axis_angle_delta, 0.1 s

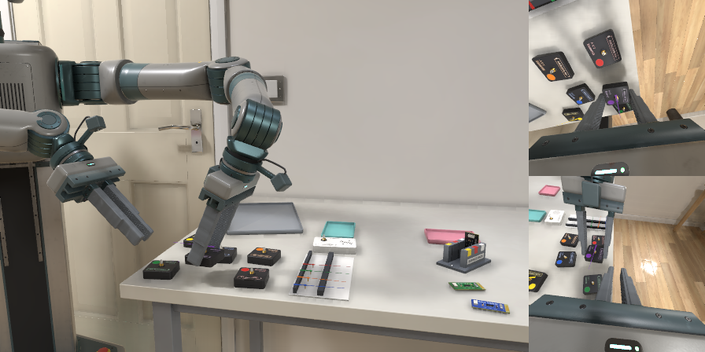R 627 285 98, 51 54 -67, 73 -68 1, 16. L 632 397 52, -29 -30 -91, 72 -69 0, 55. Camera 1376 216 324, -91 37 -17, 38 92 -2

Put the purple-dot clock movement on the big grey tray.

right position: 0.0 0.0 0.0
left position: -4.2 3.7 1.1; rotation: -0.01 0.02 -1.00 4.1; gripper: 4.7
